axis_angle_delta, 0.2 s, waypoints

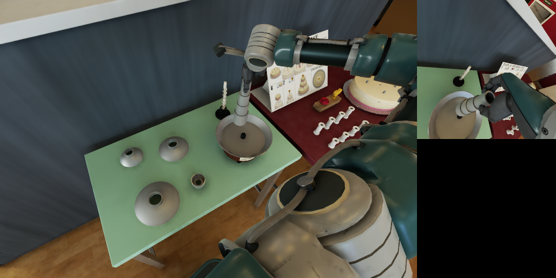R 435 -504 341, 0 -1 -100, 64 -76 0, 24, tips 15 28 124, 24 67 125, 6 67 125, -10 42 56, -22 42 51. Base. Head -41 54. Camera 107 -55 784, 44 -38 -81, -65 -76 0

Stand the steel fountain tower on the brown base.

position: -2.2 -0.5 -2.0; rotation: 0.61 0.60 -0.52 0.3; gripper: 0.9; thumb: 0.2 2.0 -0.6; index: -0.2 -1.1 -0.3; middle: 0.0 -1.0 -0.4; ring: 0.0 0.0 0.0; little: 0.1 -0.1 0.1
base: 0.0 0.0 0.0
